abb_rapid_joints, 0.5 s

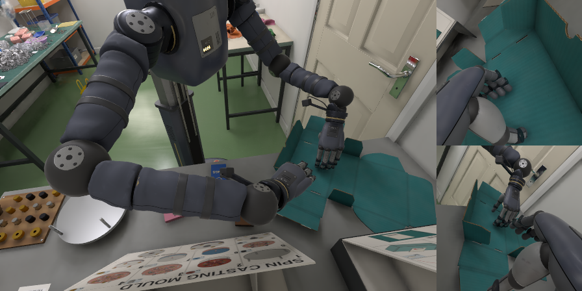R joints 54 65 -75 95 133 -47 -81, 482 -224 134, 8 33 -94, 19 92 34, 96, tips 16 -12 123, 21 105 124, 4 103 126, -13 99 123, -29 99 105. L joints 33 15 -39 76 59 -70 -51, 531 34 17, 1 0 -100, -18 98 0, 63, tips 16 -7 124, 20 -85 125, 4 -85 125, -12 -87 122, -28 -88 109. Torso joints 761. Base. Camera 528 -569 634, -42 56 -71, 85 53 -9
T_ROB_R: MoveAbsJ [53.9,65.3,-74.7,94.7,133.3,-46.6,-81.4], vmax, fine, tool0;
T_ROB_R: g_MoveTo 96.0;
T_ROB_R: Set_thumb [15.6,-11.8,123.1];
T_ROB_R: Set_index [20.7,105.2,124.2];
T_ROB_R: Set_middle [4.1,103.1,125.5];
T_ROB_R: Set_ring [-13.0,99.2,123.1];
T_ROB_R: Set_little [-29.3,99.3,105.2];
T_ROB_L: MoveAbsJ [33.1,14.6,-39.0,76.1,58.6,-70.1,-51.3], vmax, fine, tool0;
T_ROB_L: g_MoveTo 63.3;
T_ROB_L: Set_thumb [15.7,-7.1,124.1];
T_ROB_L: Set_index [20.4,-85.4,124.9];
T_ROB_L: Set_middle [3.9,-85.4,124.6];
T_ROB_L: Set_ring [-12.2,-87.1,121.6];
T_ROB_L: Set_little [-28.0,-88.3,109.3];
Set_torso [761.1];
Set_base [0.0,0.0,0.0];

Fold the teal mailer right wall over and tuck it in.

T_ROB_R: MoveAbsJ [43.8,66.0,-71.4,94.4,137.5,-33.0,-88.2], vmax, fine, tool0;
T_ROB_R: g_MoveTo 70.2;
T_ROB_R: Set_thumb [15.3,3.1,124.3];
T_ROB_R: Set_index [21.1,91.1,125.5];
T_ROB_R: Set_middle [4.1,90.9,125.5];
T_ROB_R: Set_ring [-12.4,90.1,121.9];
T_ROB_R: Set_little [-28.0,90.4,108.5];
T_ROB_L: MoveAbsJ [32.4,14.4,-39.0,73.9,59.1,-69.0,-53.5], vmax, fine, tool0;
T_ROB_L: g_MoveTo 61.7;
T_ROB_L: Set_thumb [14.8,-9.0,124.5];
T_ROB_L: Set_index [21.3,-84.8,125.2];
T_ROB_L: Set_middle [3.9,-85.7,124.9];
T_ROB_L: Set_ring [-12.3,-87.1,121.7];
T_ROB_L: Set_little [-27.9,-88.2,109.3];
Set_torso [760.0];
Set_base [0.2,0.0,0.0];
